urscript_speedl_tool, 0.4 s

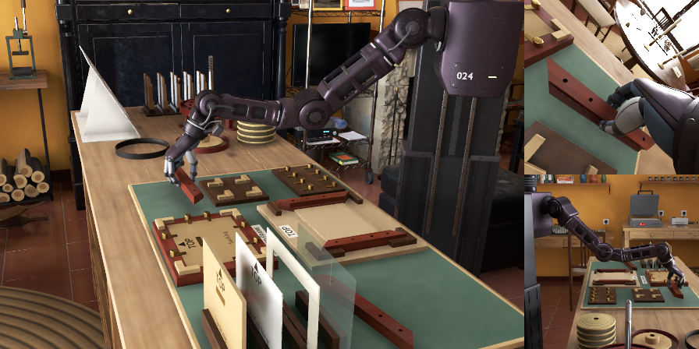R -185 507 1300, 13 99 4, -93 14 -35, 23, tips 12 20 105, 20 55 105, 6 55 105, -8 36 47, -18 35 43. Base. Camera 568, 1 35 94, 100 -2 0

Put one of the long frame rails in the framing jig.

speedl(in_tool([0.005, -0.004, -0.014, 0.00, 0.00, 0.00]), a=5)
rq_move(230)
set_thumb([0.000, 0.000, 0.000])
set_index([0.000, 0.000, 0.000])
set_middle([0.000, 0.000, 0.000])
set_ring([0.000, 0.000, 0.000])
set_little([0.000, 0.000, 0.000])
set_base([0.000, 0.000, 0.000])
